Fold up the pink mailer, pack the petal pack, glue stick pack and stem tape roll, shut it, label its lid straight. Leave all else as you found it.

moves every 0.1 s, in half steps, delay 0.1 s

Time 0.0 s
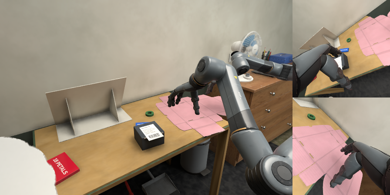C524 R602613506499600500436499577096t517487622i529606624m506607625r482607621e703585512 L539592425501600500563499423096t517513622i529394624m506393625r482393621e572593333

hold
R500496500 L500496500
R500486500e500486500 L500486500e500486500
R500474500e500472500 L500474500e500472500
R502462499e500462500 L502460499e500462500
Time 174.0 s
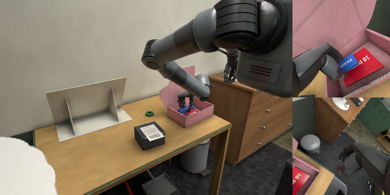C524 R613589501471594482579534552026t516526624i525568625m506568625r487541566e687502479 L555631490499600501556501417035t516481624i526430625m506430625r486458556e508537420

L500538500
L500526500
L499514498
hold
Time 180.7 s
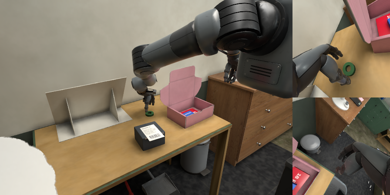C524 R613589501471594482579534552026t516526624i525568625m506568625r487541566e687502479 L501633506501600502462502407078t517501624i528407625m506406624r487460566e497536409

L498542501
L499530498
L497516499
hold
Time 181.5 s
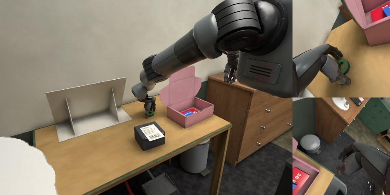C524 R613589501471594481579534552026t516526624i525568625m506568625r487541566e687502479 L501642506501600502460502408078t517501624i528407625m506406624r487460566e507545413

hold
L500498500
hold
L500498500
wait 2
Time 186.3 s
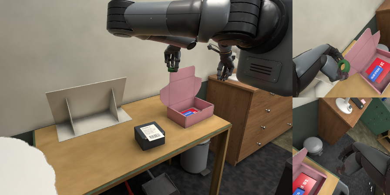C524 R607589513471594481579534552026t516526624i525568625m506568625r487541566e680504483 L540567488500600499533499405044t517485623i526424624m506424624r487458557e486505403

R490498515 L616552513503474501500e570550605
R492500514 L605568513503478501500e577552592
R493500516 L590576512503480501500e576552574
R493500516 L578586510502486499500
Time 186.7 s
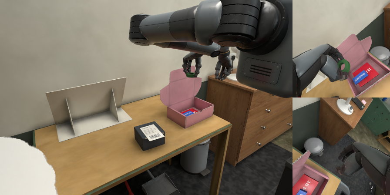C524 R606589516471594481579534552026t516526624i525568625m506568625r487541566e678505484 L562576490499600500548501412044t517485623i526424624m506424624r487458557e498514419

R492500514 L567598507502492499500
R492498514 L555612507502496499500e564564527
R492498514 L545618506502496499500e561562518
R494500510 L527584503t500486498r500499499e542544508
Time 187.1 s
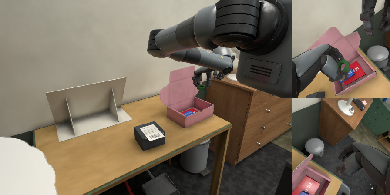C524 R604589520471594481579534552026t516526624i525568625m506568625r487541566e676506485 L577597492499600501555501417044t517485623i526424624m506424624r487458557e513527428

L510536501
hold
L498500497
L498500497500500500500
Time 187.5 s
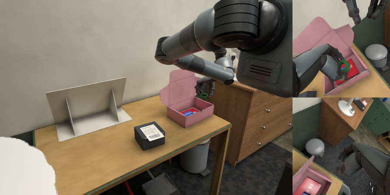C524 R604589521471594481579534551026t516526624i525568625m506568625r487541566e675506485 L581608493499600501556502417044t516484623i526424624m506424624r486457556e519532429

hold
L491512512
L467544542
L454568557
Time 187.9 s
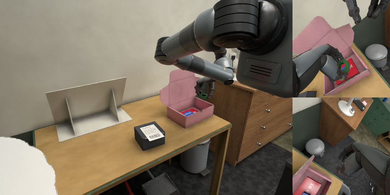C524 R604589521471594481579534552026t516526624i525568625m506568625r487541566e675506485 L580609493499600501556502417044t516484623i526424624m506424624r486457556e519533429

L466570541e521524500
L483564519e520522498
L496560505e523528496
L500558500e524530493
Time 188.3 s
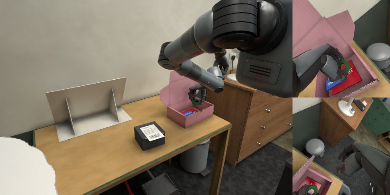C524 R603589521471594481579534551026t516526624i525568625m506568625r487541566e675506485 L573625502499600501556501417044t516484623i526424624m506424624r486457556e524540428

L501554497e522528494
L499544498
L500532500
L500522500
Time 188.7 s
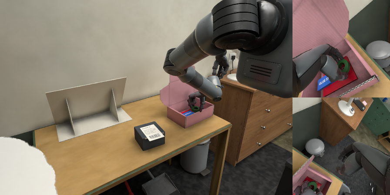C524 R603589521471594481579534551026t516526624i525568625m506568625r487541566e675506485 L573636502499600501556502417044t516484623i526424624m506424624r486457556e528545427

hold
hold
hold
hold
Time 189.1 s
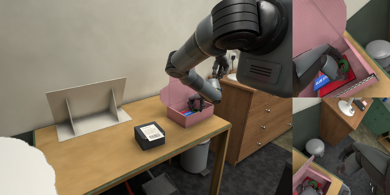C524 R603589521471594481579534552026t516526624i525568625m506568625r487541566e675506485 L573638502499600502556502417044t516484623i526424624m506424624r486457556e529545426

Lt501492499i500503500m500505499
L500500500t500499500i500501500m500501500
Lt500501500i500499500m500499500
Lt500501500i500498500m500498500
Lt500501500i500498500m500498500
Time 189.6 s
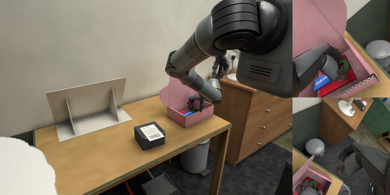C524 R603589521471594481579534551026t516526624i525568625m506568625r487541566e675506485 L573638502499600502556502417046t516486623i526424624m506423625r486457556e529546426

Lt500502500i500497500m500498500
Lt500507500i501493500m500493500r500501503
Lt501506500i501493500m500493500r500502506
Lt501504500r500503507
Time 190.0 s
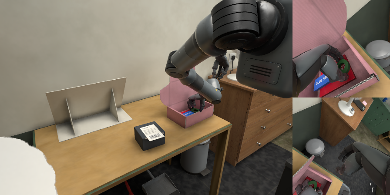C524 R603589521471594481579534551026t516526624i525568625m506568625r487541566e675506485 L573638502499600502556502417053t516489623i527419624m506419625r486457557e529546426

Lr500501506
Lr500500505
hold
hold
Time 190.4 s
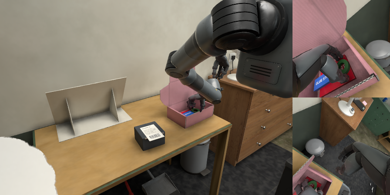C524 R603589521471594481579534551026t516526624i525568625m506568625r487541566e675506485 L573638502499600502556502417062t517493623i527415624m506414625r487460565e529546426

hold
L500492500
L500474500
L500448500
L500422500e467456510
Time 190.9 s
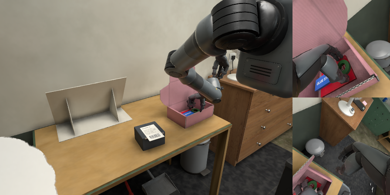C524 R603589521471594481579534551026t516526624i525568625m506568625r487541566e675506485 L573635502499600502556502417062t517493623i527415624m506414625r487459566e528544427

L505406493e462448511
L517406474e466456506
L524422465e473468502
L516458477
